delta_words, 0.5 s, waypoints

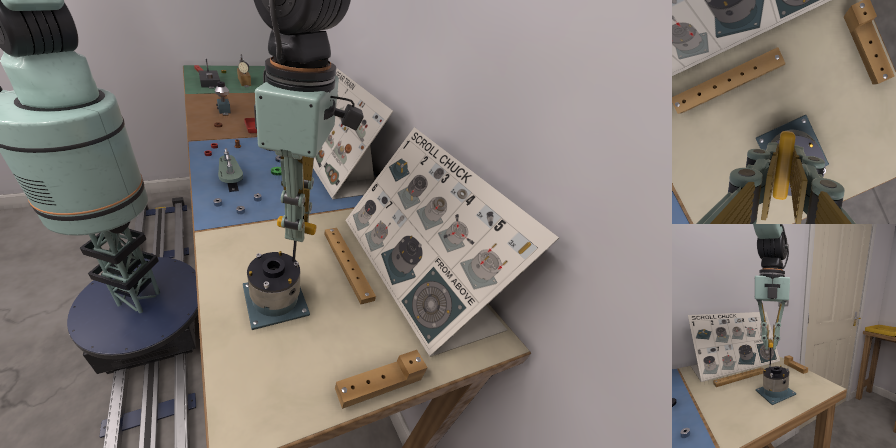R -35 363 446, 0 100 0, -21 0 -98, 14. Base. Camera 1419, 6 62 78, 100 -9 0

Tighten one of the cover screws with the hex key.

R right 0 ccw 46 close 4 B500500500
